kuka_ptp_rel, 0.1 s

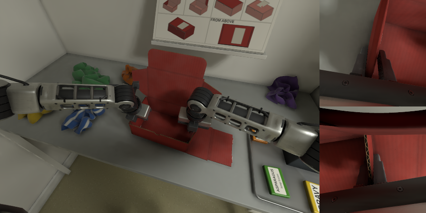R joints 55 22 -78 91 48 -86 74, 450 -70 856, 16 -4 -99, -14 -99 1, 5. L joints 66 41 -95 103 48 -62 60, 474 146 867, 37 -8 -93, -21 -98 0, 21. Torso joints 488. Base. Head 9 49. Camera 115 12 1358, 65 10 -75, 15 -99 0

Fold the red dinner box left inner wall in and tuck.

R: GRIP(0.0)
L: PTP_REL {A1 -0.11, A2 0.29, A3 0.01, A4 -0.16, A5 0.09, A6 0.35, A7 -0.35}
L: GRIP(14.2)
